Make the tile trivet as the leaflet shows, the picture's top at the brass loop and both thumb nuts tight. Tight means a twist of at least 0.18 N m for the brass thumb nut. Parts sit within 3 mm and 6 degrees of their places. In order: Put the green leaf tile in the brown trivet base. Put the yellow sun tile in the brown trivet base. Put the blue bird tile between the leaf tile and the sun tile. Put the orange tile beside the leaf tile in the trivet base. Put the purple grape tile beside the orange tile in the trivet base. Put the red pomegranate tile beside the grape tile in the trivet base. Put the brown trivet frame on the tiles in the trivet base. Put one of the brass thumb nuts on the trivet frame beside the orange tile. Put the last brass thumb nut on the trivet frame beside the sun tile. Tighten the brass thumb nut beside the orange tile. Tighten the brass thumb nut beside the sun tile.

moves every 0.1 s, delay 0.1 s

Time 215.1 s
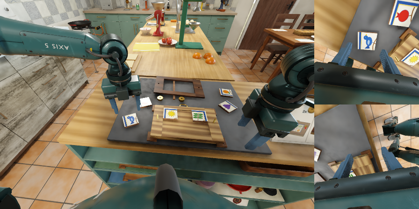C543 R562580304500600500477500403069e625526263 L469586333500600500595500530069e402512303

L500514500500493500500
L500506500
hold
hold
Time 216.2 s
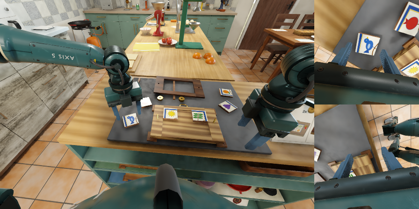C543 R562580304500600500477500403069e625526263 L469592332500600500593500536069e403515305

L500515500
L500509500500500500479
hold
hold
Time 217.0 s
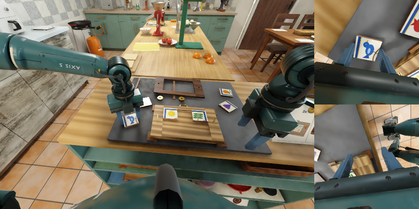C543 R562580304500600500477500403069e625526263 L469597332500600500594500535055e404517306

R508500528 L504473500500505500500e500486495
R512500541 L508465501500510500500e504483495
R515500552 L516469502500521500500e510488500
R517500559 L525479502500531500500e518495507
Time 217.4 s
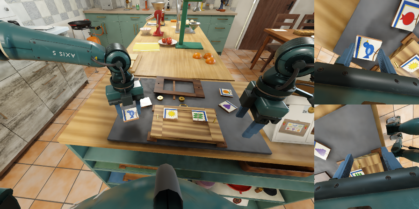C543 R566580318500600500477500403069e621526270 L472585333500600500597500524055e406511305

R518499562 L535489502500540500500e527500513
R519500562 L543497502500546499500e535504516
R519500563 L548500503500548499500
R518500562 L551500504501548499500
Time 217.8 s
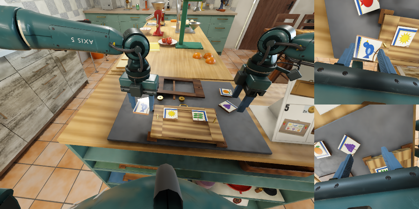C543 R573580341500600499477499403069e615525279 L485581333500600500596500472055e416512309

R517502559501500500500 L551500504501547499500
R516506554 L548501503501545500500
R513513545 L544501503501545500500
R510520536 L540502502500545499500
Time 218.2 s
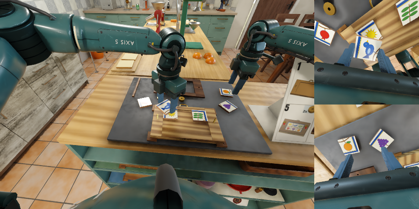C543 R581582368499600499477499403069e598528297 L509581335500600500548500412055e440518315

R506520524 L533508502500540499500
R503515511 L524515502501531499500
R501508504 L515516501501520499500
L508515500500510500500
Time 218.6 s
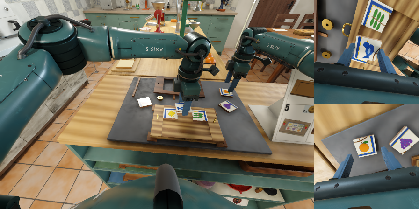C543 R584589376500600500477500403069e591533302 L522585336500600500496500400055e450524316

L502510500500504500500
hold
hold
hold
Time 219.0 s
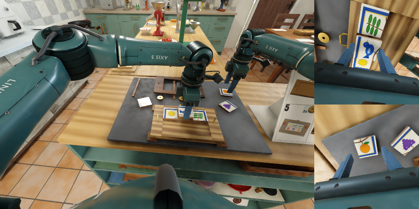C543 R584590377500600500477500403069e591533302 L523589336500600500490500401055e451525316

L500502500
L500504500
L500505500
L500505500
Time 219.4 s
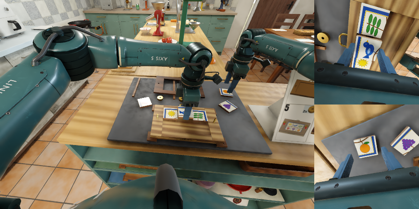C543 R584590377500600500477500403069e591533302 L523590336500600500490500400055e451526316

L500505501
L500505501
L500504500
L500504500
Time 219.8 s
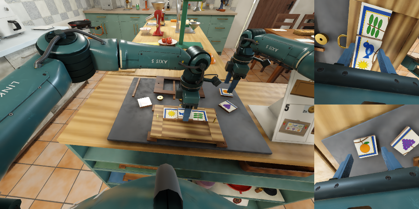C543 R584590377500600500477500403069e591533302 L523592336500600500490500400055e451527317

L500503501
L500502502
L500501501
hold
hold
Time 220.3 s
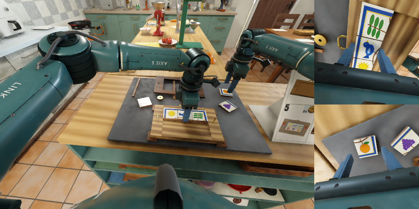C543 R584590377500600500477500403069e591533302 L523593337500600500490500400055e452528317

L500500501500500501515
L500500501500500501508
L500500500500500500500
hold
